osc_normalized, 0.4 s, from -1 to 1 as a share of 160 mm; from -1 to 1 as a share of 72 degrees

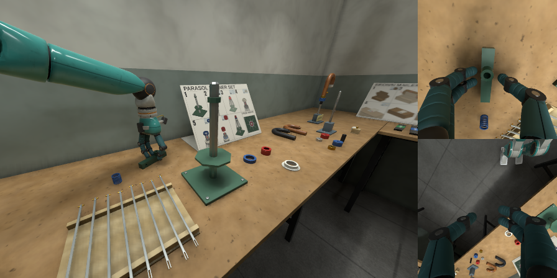R 339 -331 314, 0 -1 -100, 0 100 -1, 38, tips 0 -28 146, 12 27 146, -12 27 147. L 608 307 26, -2 0 -100, -31 -95 1, 36, tips 0 27 145, 12 -26 146, -12 -26 147. Base. Head 11 23. Camera 194 18 286, 90 17 -39, 19 -98 0

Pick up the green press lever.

[0.000, 0.000, 0.000, 0.000, 0.000, 0.000, 0.40, 0.000, 0.000, 0.000, 0.000, 0.000, 0.000, 0.000, 0.000, 0.000, 0.005, 0.002, -0.027, 0.000, 0.000, 0.000, 0.46, 0.000, -0.013, 0.000, 0.000, 0.016, 0.000, 0.000, 0.015, 0.004, 0.000, 0.000, 0.000, 0.000, 0.000]
